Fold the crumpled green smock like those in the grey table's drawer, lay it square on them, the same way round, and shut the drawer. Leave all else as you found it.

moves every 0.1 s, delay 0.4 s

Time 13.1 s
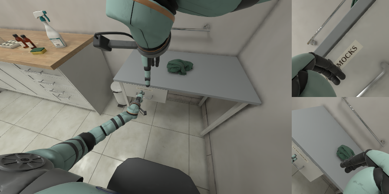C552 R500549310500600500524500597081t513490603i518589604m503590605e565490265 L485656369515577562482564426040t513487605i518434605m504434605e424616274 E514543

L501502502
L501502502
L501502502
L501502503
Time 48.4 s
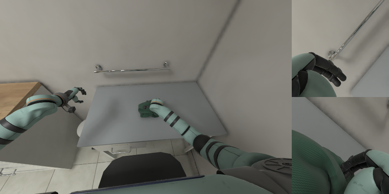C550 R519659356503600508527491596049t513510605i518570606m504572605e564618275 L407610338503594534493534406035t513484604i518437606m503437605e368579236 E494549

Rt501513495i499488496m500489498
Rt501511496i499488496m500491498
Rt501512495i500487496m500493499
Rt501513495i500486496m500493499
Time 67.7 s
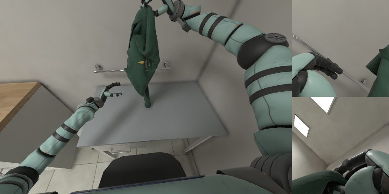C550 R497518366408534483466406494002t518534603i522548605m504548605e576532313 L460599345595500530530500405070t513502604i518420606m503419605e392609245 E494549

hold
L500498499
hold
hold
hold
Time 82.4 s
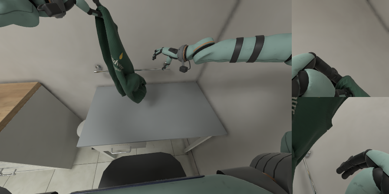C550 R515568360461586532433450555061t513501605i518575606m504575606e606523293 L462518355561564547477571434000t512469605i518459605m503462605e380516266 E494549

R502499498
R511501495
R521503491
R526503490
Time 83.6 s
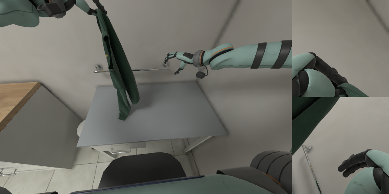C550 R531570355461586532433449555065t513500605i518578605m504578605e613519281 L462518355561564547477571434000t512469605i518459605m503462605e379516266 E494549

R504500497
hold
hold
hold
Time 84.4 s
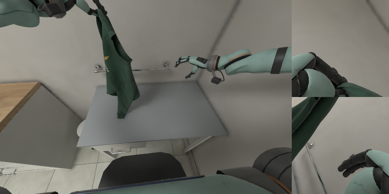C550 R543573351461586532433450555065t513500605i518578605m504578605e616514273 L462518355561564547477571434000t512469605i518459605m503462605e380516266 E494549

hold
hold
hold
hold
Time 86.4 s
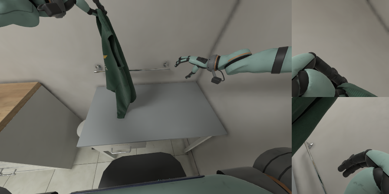C550 R543573350461586532433450555065t513500605i518578605m504578605e616514273 L462518355561564547477571434000t512469605i518459605m503462605e380516266 E494549

hold
hold
hold
hold
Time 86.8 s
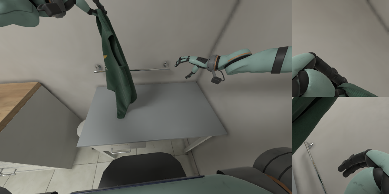C550 R543573350461586532433450555065t513500605i518578605m504578605e616514273 L462518355561564547477571434000t512469605i518459605m503462605e380516266 E494549

hold
hold
hold
hold
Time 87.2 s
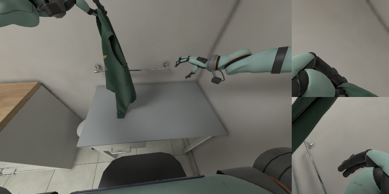C550 R543573350461586532433450555065t513500605i518578605m504578605e616514273 L462518355561564547477571434000t512469605i518459605m503462605e380516266 E494549

hold
hold
hold
hold
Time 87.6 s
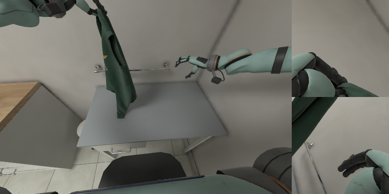C550 R543573350461586532433450555065t513500605i518578605m504578605e616514273 L462518355561564547477571434000t512469605i518459605m503462605e380516266 E494549

hold
hold
hold
hold
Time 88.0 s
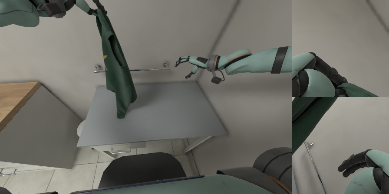C550 R543573350461586532433450555065t513500605i518578605m504578605e616514273 L462518355561564547477571434000t512469605i518459605m503462605e380516266 E494549

hold
hold
hold
hold
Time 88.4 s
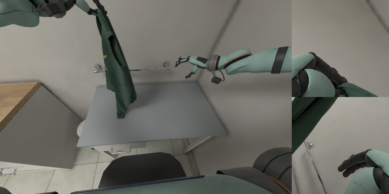C550 R543573350461586532433450555065t513500605i518578605m504578605e616514273 L462518355561564547477571434000t512469605i518459605m503462605e380516266 E494549

hold
hold
hold
hold
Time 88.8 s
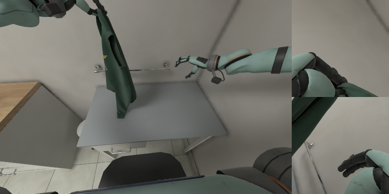C550 R543573350461586532433450555065t513500605i518578605m504578605e616514273 L462518355561564547477571434000t512469605i518459605m503462605e380516266 E494549

hold
hold
hold
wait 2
R496500497498501505500i500497500m500498500
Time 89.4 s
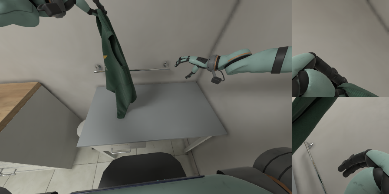C550 R543573350461586532433450555065t513500605i518578605m504578605e616514273 L462518355561564547477571434000t512469605i518459605m503462605e380516266 E494549

R491501496495503509500i500498500m500499500
R491502497494504510500t500508501i500494501m500497500
R491502497495504510500t500503500i500499500m500499500
R491502496495504510500t500505500i500495500m500498500
R491502496494504510500t500497499i500502500m500500499e509526503
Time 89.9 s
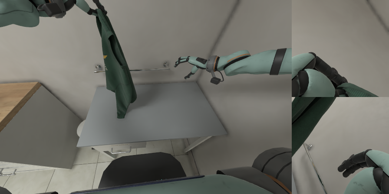C550 R542573350458585531436448557064t513500605i518577605m504577605e617515273 L462518355561564547477571434000t512469605i518459605m503462605e380516266 E494549

R490501496494504510500t500498499m500500499e506523503 Le499500501
R490501496495504511500m500501500e500508506
R489502496495504511500e497502508
R490501497495505510500e497503508
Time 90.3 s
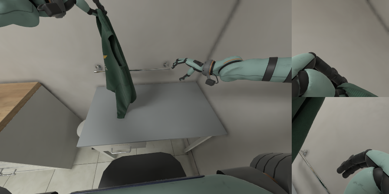C550 R537574349447581526448445565057t513505605i518573605m504575605e620524274 L462518355561564547477571434000t512469605i518459605m503462605e380516266 E494549

R490503496494505509500e496502508
R490503496494504510500e497504508
R491501496495504510500e496503508
R491502496495504510500
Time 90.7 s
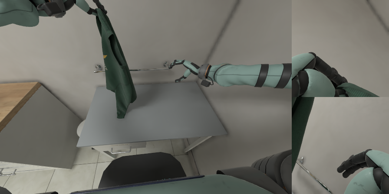C550 R533575348436573523461444573061t513503604i518576606m504576605e621530276 L462518355561564547477571434000t512469605i518459605m503462605e380516266 E494549

R490503496494504510500
R489502496494504510500
R490502496494504510500
R490502496495504510500
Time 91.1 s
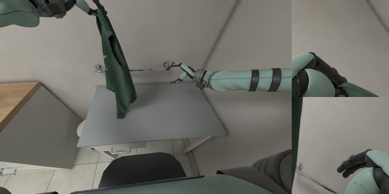C550 R528577347427565521475446580061t513503604i518576606m504576605e619531279 L462518355561564547477571434000t512469605i518459605m503462605e380516266 E494549

R490502495495504510500
R490502496494504510500
R490502496494504510500
R490502496495504510500
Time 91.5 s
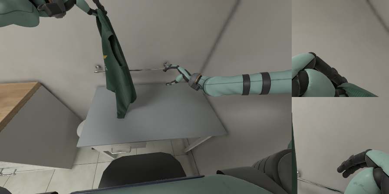C550 R524578345419555520488451586061t513503604i518576606m504576605e618533283 L462518355561564547477571434000t512469605i518459605m503462605e380516266 E494549

R490502496495504510500
R490502495494503509500
R490502496494504509500
R490503496495504510500
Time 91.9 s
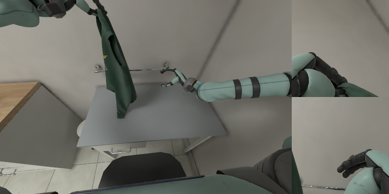C550 R519579344413543521501458591061t513503604i518576606m504576605e616536287 L462518355561564547477571434000t512469605i518459605m503462605e380516266 E494549

R490502495495504510500
R490502496495504510500
R490503496494504510500
R490503495494504510500
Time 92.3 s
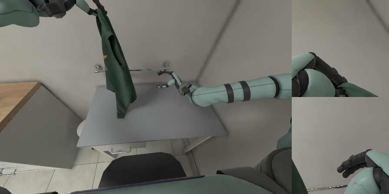C550 R514581343408532523512467594061t513503604i518576606m504576605e613541291 L462518355561564547477571434000t512469605i518459605m503462605e380516266 E494549

R489502495495504510500
R489502496495504510500
R490502496494504510500
R490502495494504510500
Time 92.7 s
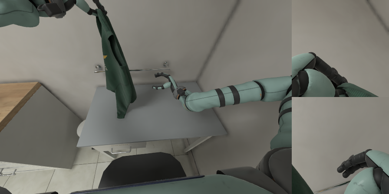C550 R510582342406520527522478595061t513503604i518576606m504576605e610547295 L462518355561564547477571434000t512469605i518459605m503462605e380516266 E494549

R490502495495504510500
R491502496495504509500
R495501497497502505500
R498499498
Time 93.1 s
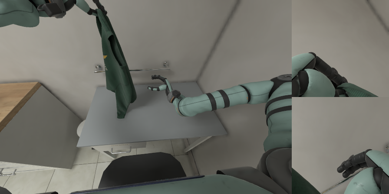C550 R505583340405508532531491595061t513503604i518576606m504576605e605554299 L462518355561564547477571434000t512469605i518459605m503462605e380516266 E494549

hold
R501499499500500500500
R499498498500501500500t500504500i500498500m500497500
R491496496500503500500t500505500i500496500m500495500
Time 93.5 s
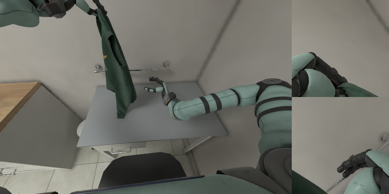C550 R502584339406500535535500594061t513503604i518576606m504576605e601560302 L462518355561564547477571434000t512469605i518459605m503462605e380516266 E494549

R483495494499505499500m500495500e479505513
R479495493499506498500t500501500i500501500m499500500e473505516
R478494492500506498500t500506500i500498500m500499500
R479494492499506499500t499501500m500499500
R480494493499505499500t500503500i500499500
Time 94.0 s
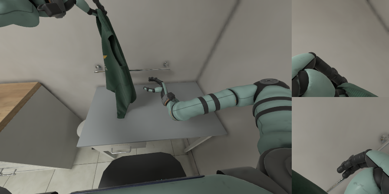C550 R500584339407500537537500593056t513505604i518574606m504574605e599561303 L462518355561564547477571434000t512469605i518459605m503462605e380516266 E494549

R480494493500505498500t500499500i500499500
R481494493500506499500t500499500
R484496498
R487499503499501500500
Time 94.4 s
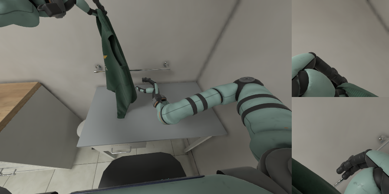C550 R491582337411503546546501589050t513509604i518572606m503572605e587564309 L462518355561564547477571434000t512469605i518459605m503462605e380516266 E494549

R489500505
R490499506e490497503
R490499506
R490499505
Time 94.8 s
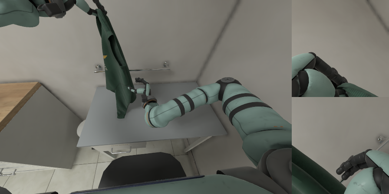C550 R483580335415504552552500585050t513509604i518571606m503571605e575568313 L462518355561564547477571434000t512469605i518459605m503462605e380516266 E494549

R490499505
R490499505
R490499505
R491499505
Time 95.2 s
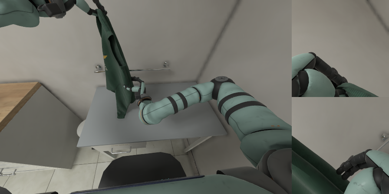C550 R477581338415505552552501585050t513509604i518571606m503571605e570567314 L462518355561564547477571434000t512469605i518459605m503462605e380516266 E494549

R495499503
hold
hold
hold
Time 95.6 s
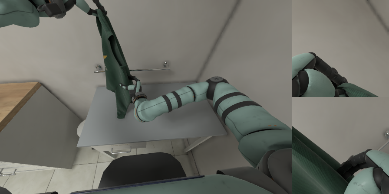C550 R472581341415505552552501585050t513509604i518571606m503571605e566568314 L462518355561564547477571434000t512469605i518459605m503462605e380516266 E494549

hold
hold
R502498499
R503498499
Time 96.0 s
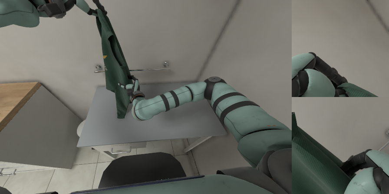C550 R471581342415505552552501585050t513509604i518571606m503571605e565568314 L462518355561564547477571434000t512469605i518459605m503462605e380516266 E494549

hold
hold
hold
hold
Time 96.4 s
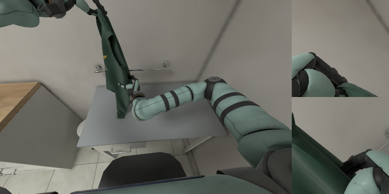C550 R471581342415505552552501585050t513509604i518571606m503571605e565568314 L462518355561564547477571434000t512469605i518459605m503462605e380516266 E494549

hold
hold
hold
hold
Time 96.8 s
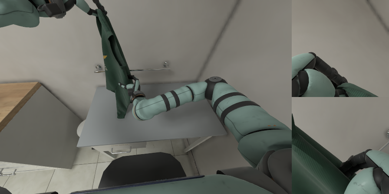C550 R471581342415505552552501585050t513509604i518571606m503571605e565568314 L462518355561564547477571434000t512469605i518459605m503462605e380516266 E494549

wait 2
Rt500505500i500497500m500496500
Ri500496500m500495500
Rt500505500i500496500m500495500
Rt500504500i500495500m500495500
Rt500504500i500495500m500495500
Rt500504500i500495500m500495500
Ri500494500m500495500
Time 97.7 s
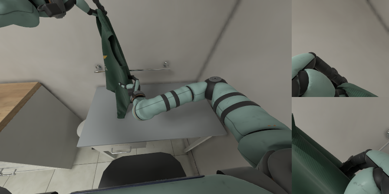C550 R471581342415505552552501585044t513511604i518569606m503568605e565568314 L462518355561564547477571434000t512469605i518459605m503462605e380516266 E494549

Rt500503500i500494500m500495500
Rt500503500i500494500m500495500
Rt500504500i500494500m500495500
Rt500504500i500494500m500495500
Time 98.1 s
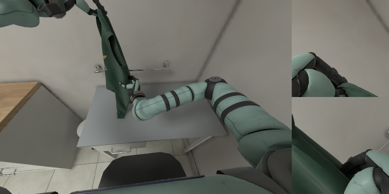C550 R471581342415505552552501585034t513516604i518563606m503562605e565568314 L462518355561564547477571434000t512469605i518459605m503462605e380516266 E494549

Rt500504500i500494500m500495500
Rt499504500i500493500m500495500
Rt499504500i500493500m500495500
Rt500504500i500493499m500495500
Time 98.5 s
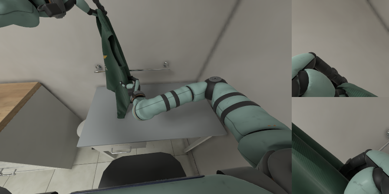C550 R471581342415505552552501585024t513519604i518556606m503556605e565568314 L462518355561564547477571434000t512469605i518459605m503462605e380516266 E494549

Rt500504500i500493499m500495500
Rt500505500i500494499m500495500
Rt500505500i500495499m500495500
Rt500505500i500496499m500494500
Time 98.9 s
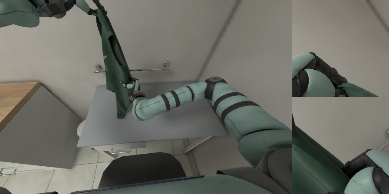C550 R471581342415505552552501585013t513524604i518549606m503550605e565568314 L462518355561564547477571434000t512469605i518459605m503462605e380516266 E494549

Rt500505500i500496499m500494500
Rt500506500m500495500
Rt500508499m500496499
Rt501512496i499493497m500495497
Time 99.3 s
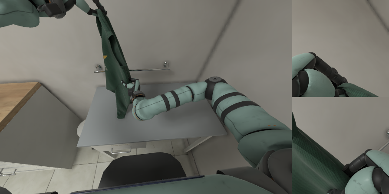C550 R471581342415505552552501585002t513528605i518542605m503545606e565568314 L462518355561564547477571434000t512469605i518459605m503462605e380516266 E494549

Rt502524491i498486494m501491495
Rt504532484i496480489m502488493
Rt504532484
hold
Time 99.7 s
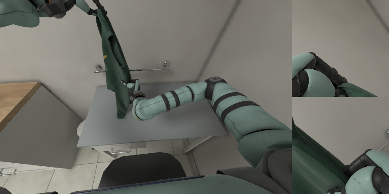C550 R471581342415505552552501585000t512529606i518541605m503541607e565568314 L462518355561564547477571434000t512469605i518459605m503462605e380516266 E494549

hold
hold
hold
hold
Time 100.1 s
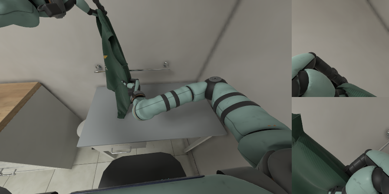C550 R471581342415505552552501585000t512531605i518540605m503539606e565568314 L462518355561564547477571434000t512469605i518459605m503462605e380516266 E494549

hold
hold
hold
hold
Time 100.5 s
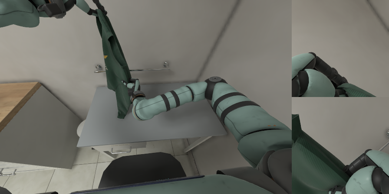C550 R471581342415505552552501585000t512531605i518539605m502539606e565568314 L462518355561564547477571434000t512469605i518459605m503462605e380516266 E494549

hold
hold
hold
hold
hold
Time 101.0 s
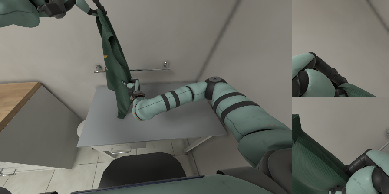C550 R471581342415505552552501585000t512531605i518539605m502539606e565568314 L462518355561564547477571434000t512469605i518459605m503462605e380516266 E494549

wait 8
Re501505499
Re505523492
R501499498e507540485
Re506545480
Re503546477
R501499499501500500500e499544474
R504498501503499501500e502533478
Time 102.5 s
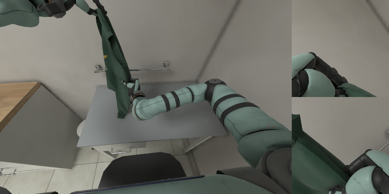C550 R471581342415505552552501585000t512531605i518539605m502539606e566572313 L462518355561564547477571434000t512469605i518459605m503462605e380516266 E494549

R508495503505497502500e511513488 L501499499
R511494505507496503500 L501500499
R512493505508496503500 L501500499
R512493505508495502500 L501501499
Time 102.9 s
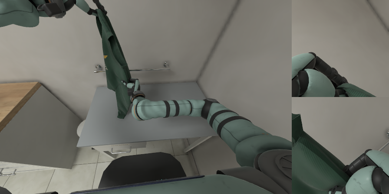C550 R471581342415505552552501585000t512531605i518539605m502539606e567592303 L462518355561564547477571434000t512469605i518459605m503462605e380516266 E494549

R512493505508495501500 L501501499
R512493505508495501500 L500501499
R511492505508495501500 L500501499
R511492505508496500500 L500501499
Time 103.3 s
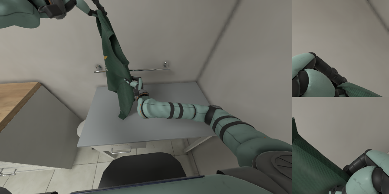C550 R475579345412498547547494588000t512532605i518539605m502539606e573595300 L461519355561564547477571434000t512469605i518459605m503462605e380516266 E494549

R512492505508496499500 L500502499
R512493505508496498500 L500502500
R511493505508496497500 L500502500
R511492505508495497500 L500503499
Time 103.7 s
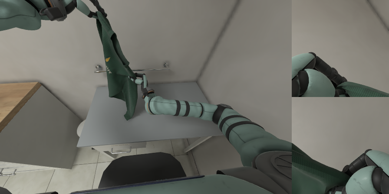C550 R479576347409491540540484590000t512532605i518539604m502539606e581592299 L461520355561564547477571434000t512469605i518459605m503462605e379517266 E494549

R511491505508496496500 L499503499
R511492505508496496500 L499502500
R511492505508496496500 L499502500
R511491505508496495500 L499503499
